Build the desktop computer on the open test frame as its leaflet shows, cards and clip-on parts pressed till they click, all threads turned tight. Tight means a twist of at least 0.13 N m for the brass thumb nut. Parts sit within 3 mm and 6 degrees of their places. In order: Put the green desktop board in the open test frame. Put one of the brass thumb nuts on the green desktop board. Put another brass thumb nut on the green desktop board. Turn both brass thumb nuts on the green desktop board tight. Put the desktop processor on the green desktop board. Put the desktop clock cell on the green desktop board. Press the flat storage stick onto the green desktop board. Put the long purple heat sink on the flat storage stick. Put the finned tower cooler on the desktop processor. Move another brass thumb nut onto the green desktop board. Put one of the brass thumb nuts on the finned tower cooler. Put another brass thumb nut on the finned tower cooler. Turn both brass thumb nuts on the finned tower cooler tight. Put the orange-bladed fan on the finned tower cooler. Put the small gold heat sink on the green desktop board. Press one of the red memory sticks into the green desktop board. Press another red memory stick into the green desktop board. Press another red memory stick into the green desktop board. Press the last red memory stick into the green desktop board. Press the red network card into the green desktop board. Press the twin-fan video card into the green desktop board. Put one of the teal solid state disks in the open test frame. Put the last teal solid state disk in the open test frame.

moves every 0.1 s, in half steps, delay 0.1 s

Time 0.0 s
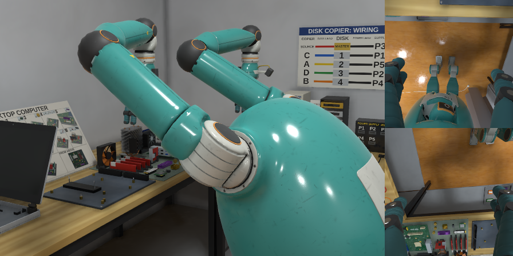C512 R552561619501600500449501414126t500425646i512574647m488574647e504517563 L470558556500600501551499586126t500575645i512426647m488426647e454512483

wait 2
R501502497497500499500
R506506493495500498500
R509510490492498495500
R514512486486498492500
R518514480484496491500
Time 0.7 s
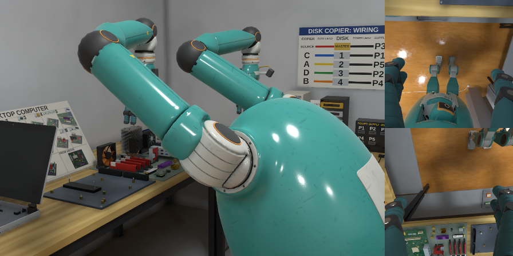C512 R554562617504600496450498414126t500425646i512574647m488574647e503517564 L470558556500600501551499586126t500575645i512426647m488426647e454512483

R521518477479496489500
R524518472476496488500
R527516469472496487500e492522524
R529516463466496485500e492526529
R532514460462496484500e492526531
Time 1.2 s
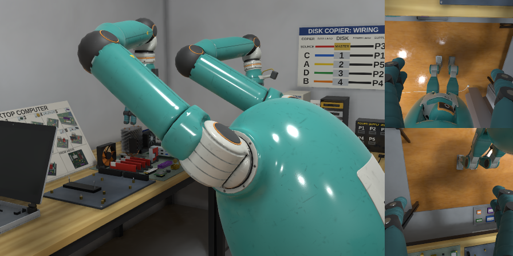C512 R561567608516594471452482414126t500425646i512574647m488574647e502522570 L470558555500600501551499586126t500575645i512426647m488426647e454512483

R534508455459496483500e495528532
R535502452456496485500e496530534
R535494451451496484500e496534536
R535486451448498486500e498536539
R533480451445502484500e499542543
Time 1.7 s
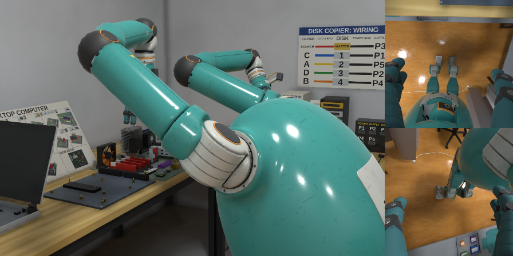C512 R570566596529574439450457424126t500425646i512574647m488574647e501528577 L470558556500600501551499586126t500575645i512426647m488426647e454512483

R530470455441504486500e502542544
R525460459439508485500e504546545
R521452464436514483500e508550550
R515444473435520482500e510560554
R511436483437526475500e519568561
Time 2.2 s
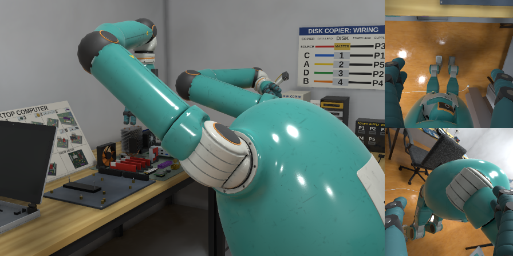C512 R577555584529525408438432462126t500425646i512574647m488574647e501540589 L470558555500600501551499586126t500575645i512426647m488426647e454512483

R502432495442534464500e528580569
R495436504450538453500e537582569
R490444508460538440500e548584570
R486452508469536430500
R479460508477532423500
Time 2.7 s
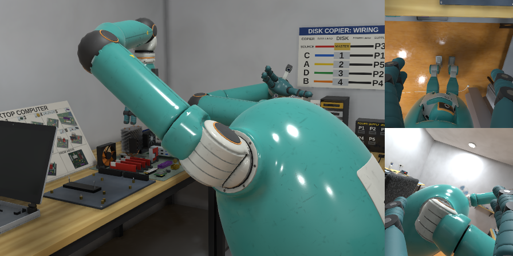C512 R575536584490475404408466519126t500425646i512574647m488574647e513564611 L470558556500600501551499586126t500575645i512426647m488426647e454512483

R476464509481528422500
R469468509483528421500
R466470511486530424500e594560552
R459472516491530431500e606554548
R451472518498530439500e612542543
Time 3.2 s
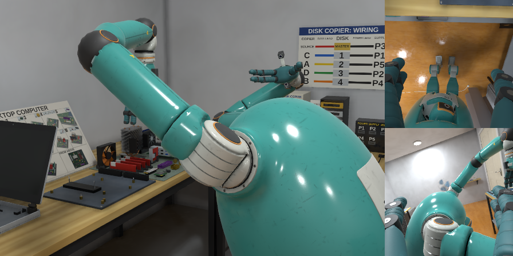C512 R566528586451483414415531542126t500425646i512574647m488574647e531578623 L470558556500600501551499586126t500575645i512426647m488426647e454512483

R442476522505530445500e617526537
R430482524512528446500e621510531
R416490525519526448500e616490525
R407502520522522451500e601472518
R411514512524514455500e575460512
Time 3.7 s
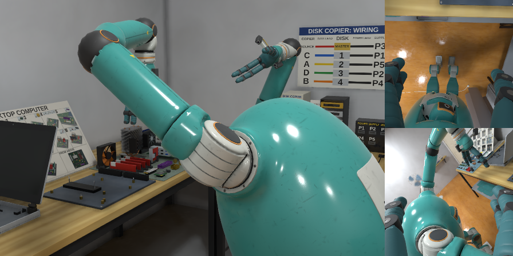C512 R546524593432524431454560565126t500425646i512574647m488574647e562583633 L470558556500600501551499586126t500575645i512426647m488426647e454512483

R419520501524510461500e546452508
R429522493526506467500
R439524485525504471500
R448524481524504474500e503448503
R455526483522504474500e498448501
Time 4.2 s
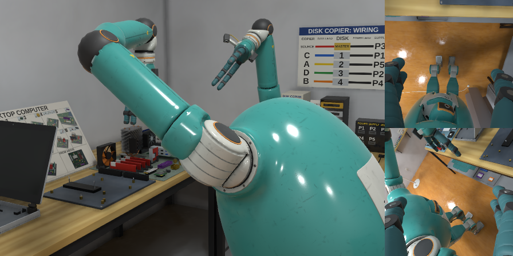C512 R526532592442561445480554581126t500425646i512574647m488574647e574570635 L470558556500600500551499586126t500575645i512426647m488426647e454512483

R461528487522504474500e502450499
R467530491521504477500
R471532496519506478500
R475532503519508478500e509458495 Le500500500
R482534509519510478500e517458494
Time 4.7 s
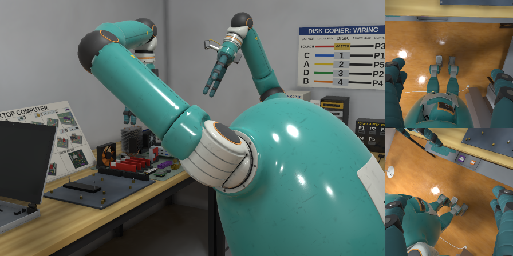C512 R517541591459584464496538592126t500425646i512574647m488574647e575555634 L470558556500600500551499586126t500575645i512426647m488426647e454512483

R488536513518510478500e519462493
R491534516516510479500e517468494
R494534519514512480500e514470492
R500534523512512481500e519476493
R505534526510512481500e522476492
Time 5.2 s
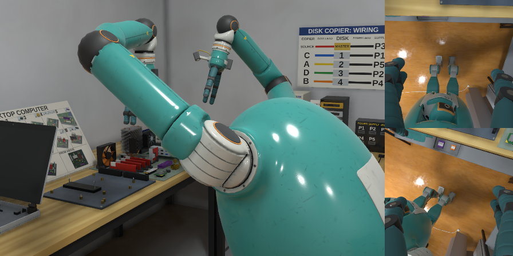C512 R515550595473594479511525596126t500425646i512574647m488574647e579547633 L470558556500600500551499586126t500575645i512426647m488426647e454512483

R507532525511512483500e524476491
R510530526509510484500e522476490
R514530527507510485500e520482490
R516528526507512485500e521486492
R516528526505512485500e522486492
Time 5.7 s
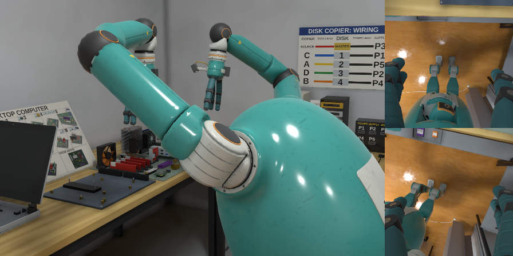C512 R519560603488599489525513596126t500425646i512574647m488574647e586541630 L470558556500600500551499586126t500575645i512426647m488426647e454512483

R518526525504510488500e518488491
R519524523504510488500e519494493
R519522521504510488500e519492493
R520522518502508489500
R520520518501508491500
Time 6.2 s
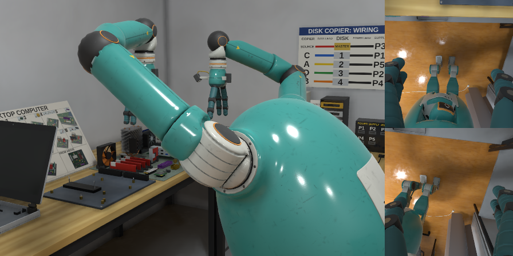C512 R523566609498600493534508594126t500425646i512574647m488574647e590539629 L470558556500600501551499586126t500575645i512426647m488426647e454512483

R517520517501508491500
R516516515502506493500
R515516511500506494500
R514514510500506494500
R514512508500504494500
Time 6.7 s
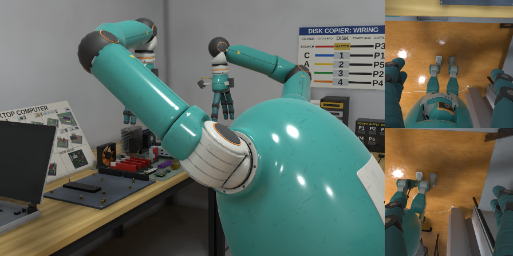C512 R528571613505600493541505591126t500425646i512574647m488574647e594539628 L470558556500600501551499586126t500575645i512426647m488426647e454512483

R511508507500502496500
R508506505499502498500
R506506504499502498500
R503504503499502498500
hold
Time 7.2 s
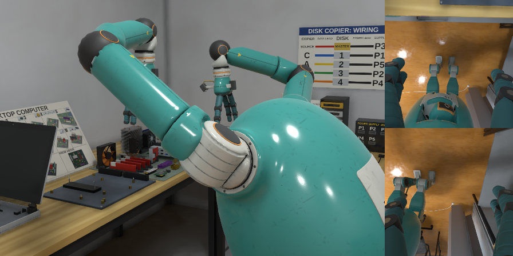C512 R531573614508599492543504590126t500425646i512574647m488574647e596539627 L470558556500600501551499586126t500575645i512426647m488426647e454512483

hold
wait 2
B501497500
B503494501
B505491502
B507489502
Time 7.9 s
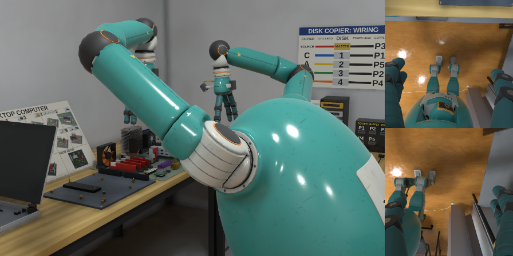C512 R531573616508599492543503590126t500425646i512574647m488574647e596539628 L470558557500600501550499586126t500575645i512426647m488426647e455512484

B509486502
B510483502
B511480503
B513478504
B514475504
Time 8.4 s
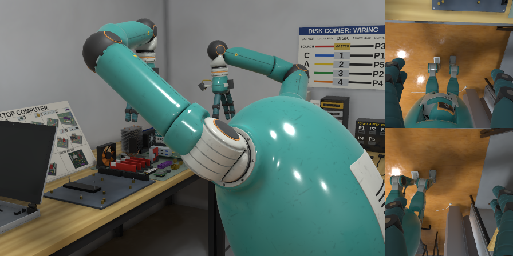C512 R530573626508599492542504591126t500425646i512574647m488574647e595539638 L469558566500600501550499587126t500575645i512426647m488426647e455512493

B515473504
B517471504
B518469505
B519467505
B520466506
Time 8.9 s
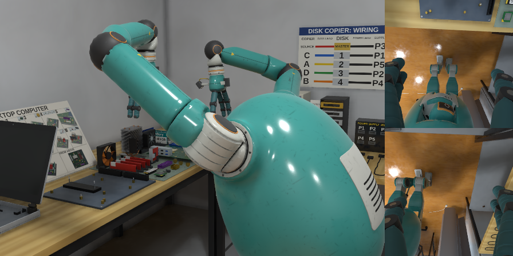C512 R527573646508599493540504591126t500425646i512574647m488574647e592539660 L468558585500600501548499588126t500575645i512426647m488426647e455512512

B521465506
B521463506
B522462506
B522462506
B522461506
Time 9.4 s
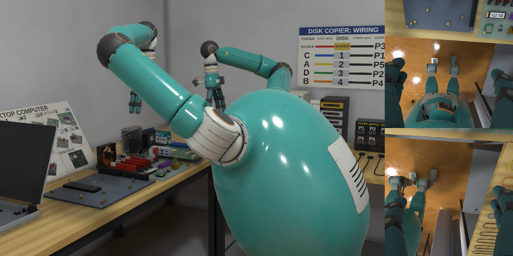C512 R524573666508599493539504592126t500425646i512574647m488574647e589539679 L466558604500600501546499589126t500575645i512426647m488426647e455512528

B523460506
B524460506
B523460506
B523461506
B523461506
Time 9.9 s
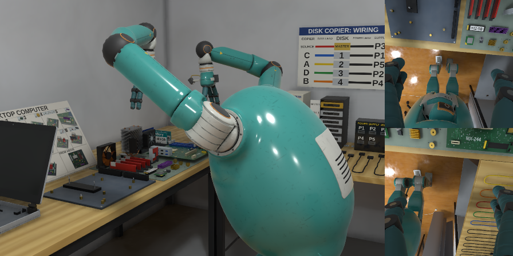C512 R520573692508599493536504593126t500425646i512574647m488574647e584539709 L463558629500600501544499590126t500575645i512426647m488426647e453512555

R500500500 B522462506
B521462506
B521463506
B520465506
B519467505
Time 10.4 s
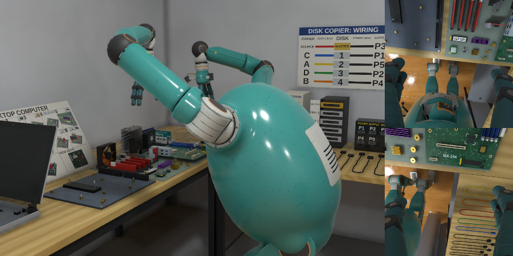C512 R515573714509599493534504594126t500425646i512574647m488574647e579539733 L461558650500600501542499591126t500575645i512426647m488426647e452512576

B519468505
B518470505
B516472505
B515474504
B513477503
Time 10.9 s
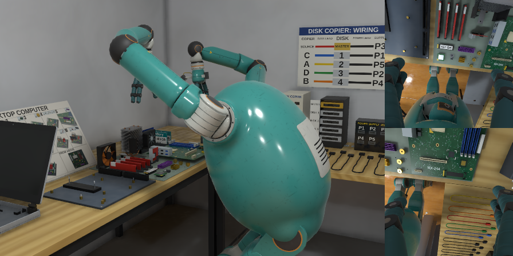C512 R512573732509599493533504594126t500425646i512574647m488574647e575539751 L458558666500600500540499592126t500575645i512426647m488426647e451512592

B512479503
B511482503
B509484503
B507487502
B506490501
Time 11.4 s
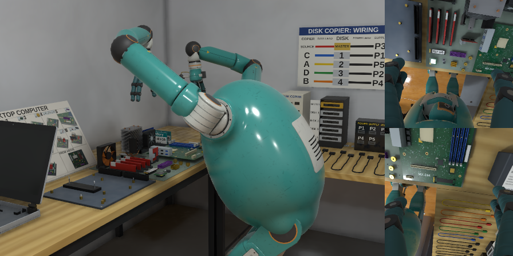C512 R509573742509599493532504595126t500425646i512574647m488574647e573539762 L456558676500600500539499592126t500575645i512426647m488426647e450512602

B504493501
hold
B501499500
hold
hold
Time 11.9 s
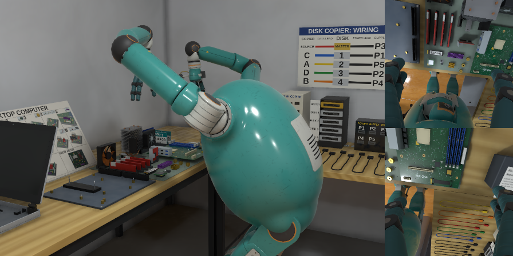C512 R509573744509599493531504595126t500425646i512574647m488574647e572539765 L456558678500600501539499592126t500575645i512426647m488426647e450512604

hold
hold
hold
R499516503t500506500i500494500m500494500 L502514510499500503500t500494500i500506500m500506500
R497532503t500512500i500488500m500488500 L504530522500502504500t500488500i500512500m500512500
R498546505t500511500i500489500m500489500 L508542531500502506500t500489500i500511500m500511500
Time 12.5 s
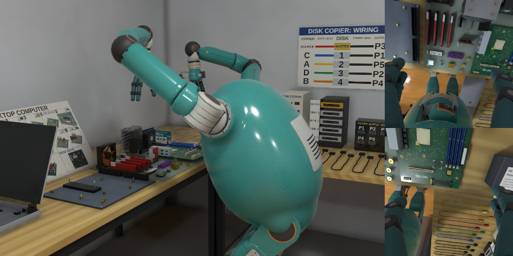C512 R509574744509599493531504595126t500427646i512572647m488572647e573539765 L456559679500600500539500592126t500573646i512428647m488428647e450512605

R498554507t500509499i500490499m500490499 L509548535499502509500t500491500i500511500m500511500
R497560508t500507500i500489500m500489500 L510552539499502509500t500493500i500511500m500511500
R497562508t500506500i500489500m500489500 L511552541499502509500t500494500i500511500m500511500
R496562506t500506500i500495500m500495500 L509554541499502509500t500494500i500511500m500511500
R496562506t500507500i500496500m500496500 L509554541499502509500t500494500i500511500m500511500
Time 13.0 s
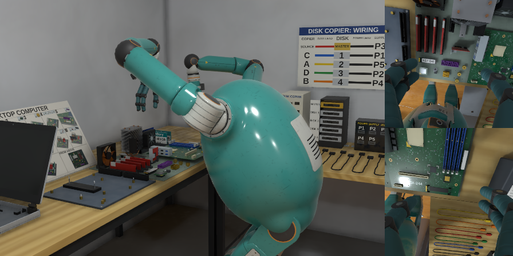C512 R508589746509599493531503595094t500442646i512553647m488553647e575539764 L458572688492600499541504591094t500558646i512447647m488447647e451516615

R497562508t500507500i500496500m500496500 L508554540499502509500t500493500i500511500m500511500
R497562508t500500501 L510554539499502509500t500492500i500511500m500511500
R496558506t500512500i500487499m500487499 L511554541499502509500t500491500i500512500m500512500
R496552506t500502500i500499500m500499500 L509554541499502509500t500491500i500511500m500511500e525518544
R498544505i500499500m500499500 L509556541499502509500t500491500i500505500m500505500e527520543
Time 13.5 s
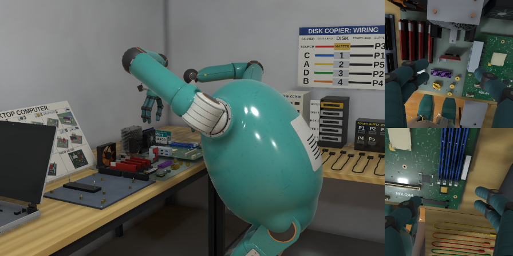C512 R507607748509599493531503595072t500453646i512543646m488543646e574541765 L460588700483599497542509590063t500546646i512465647m488465647e457524630

R500532504t500497499i500505500m500505500 L510554539499502509500t500491500i500504500m500504500e523530545
R499516503 L510554539499502509500t500489500e523536545
L508554540499502509500t500496499i500506499m500506499e528536545
R500500500 L510552537499502509500t500486496i500513497m500513497
L509548535499502509500t500495499i500503499m500503499
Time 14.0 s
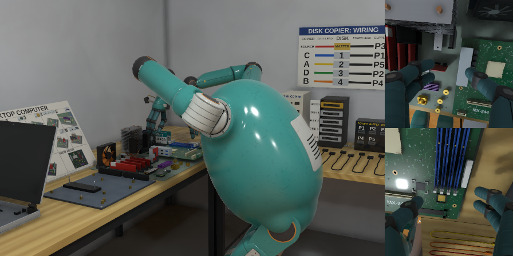C512 R506613749509599494531503595078t500452645i512547646m488547646e574542765 L462601710476597496543514589045t500533646i512471647m488471647e462531640

L506538528500502506500t500499501i500496501m500496501
L506528521500500504500
L502516512
L501506504501500502500
hold
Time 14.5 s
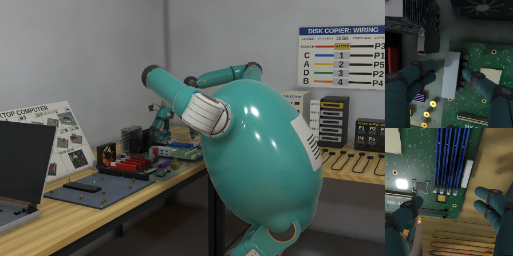C512 R507613749509599494531503595079t500451645i512547646m488547646e574542765 L464610717471596496543517589041t500530646i512472647m488472647e468538647

hold
R499522498500502500500 L497522499502502499500
R499544498 L496544500502504499500
R500552500 L496554500
R500546500 L500546500501502502500
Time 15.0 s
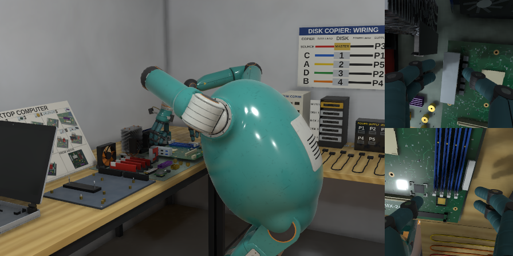C512 R506618749509599494532503595079t500451645i512547646m488547646e572544766 L463616716471596497544516588041t500530646i512472647m488472647e467542647

R500528500 L500528500
hold
L500502500
hold
Rt500505500i500495500m500495500 Lt500495500i500505500m500505500
Rt500506500
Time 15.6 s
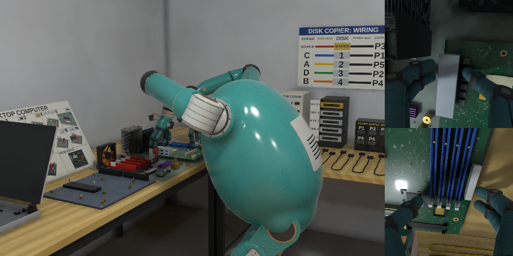C512 R506623749509599494532503595079t500451645i512547646m488547646e572545766 L463621717470595498545516588040t500529646i512472647m488472647e467543648

Ri500495500m500495500 Lt500495500i500506500m500506500
Rt500505500i500499500m500495500 Lt500495500i500506500m500506500
Rt500505500m500495500 Lt500495500i500506500m500506500
Rt500505500m500495500 Lt500495500i500506500m500506500
Rt500505500m500495500 Lt500494498i500505498m500505498
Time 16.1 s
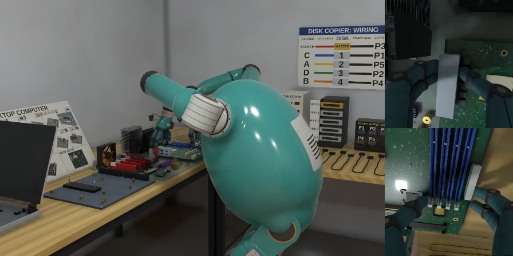C512 R507623749509599494532503595065t500459645i512544646m488540646e572545766 L463621716470595497545516588026t500522646i512479647m488479647e467543648

Rt500505500m500495500 Lt500482493i500514495m500513495
Rt500499500m500495500 Lt500472486i500522491m500522491
Rt500499500i500499500m500495500 Lt500470484i500524489m500524489
Rm500495500 Lt500470484i500525489m500525489
Rm500495500
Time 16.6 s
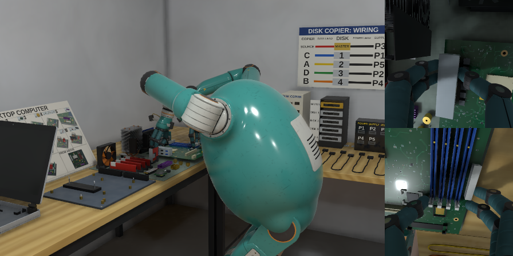C512 R506623749509599494532503595060t500462645i512544646m488533647e572545766 L463621716470595498545516588022t500520645i512481647m488481647e467543648

Rm500495500
Rm500495500
Rm500495500
Rm500495500
Rm500495500
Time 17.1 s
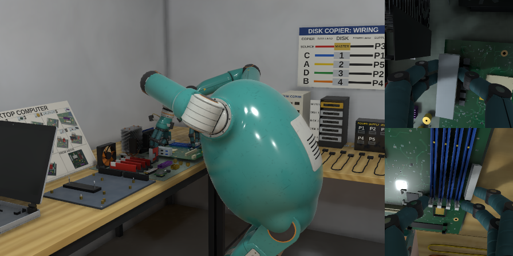C512 R506623749509599494532503595057t500461645i512544646m488525647e572545766 L463621716470595498545516588022t500520645i512481647m488481646e467543648

Rm500495500
Rm500495500
Rt500507499i500495500m500496499
Rt500520496i500485499m500487495
Rt500531490i500476496m500479491
Rt500533489i500474495m500477490
Rt500534489i500472495m500475490
R502498499t500533489
R502490499 L500490500
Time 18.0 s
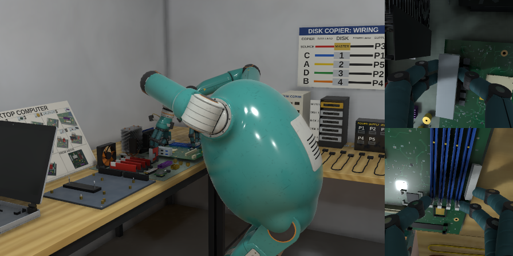C512 R506623749509599494532503595050t500464645i512542646m488520646e572545767 L463621716470595498545516588022t500520645i512481647m488481646e467543648

R502478499 L502478499
R505466496 L505464496
R512454493 L512454491
R524444485 L524444485
R532440471 L530440472
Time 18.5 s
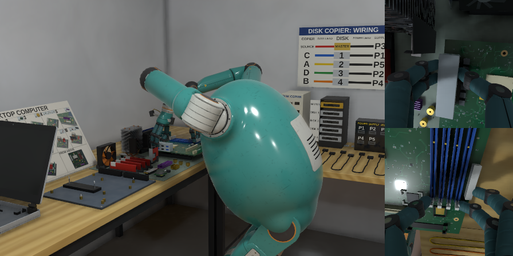C512 R508617748509599494533503595050t500464645i512542646m488520646e574542765 L465615716470595498545516588022t500520645i512481647m488481646e467539647

R521446447 L516444447
R499454423 L495454425e465438441
R473474412 L471472413
R459488409 L457488407
R453498409e390538525 L450498406
